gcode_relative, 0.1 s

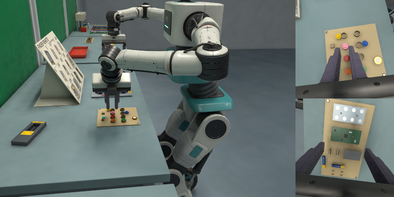R 400 -279 880, 1 0 -100, 100 6 1, 98. L 389 272 856, 4 -55 -84, -100 -7 -1, 20. Base. Camera 334 1197 1252, -8 -93 -37, -100 8 2

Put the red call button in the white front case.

T2 G91 G1 X-0.1 Y1.0 Z-2.3
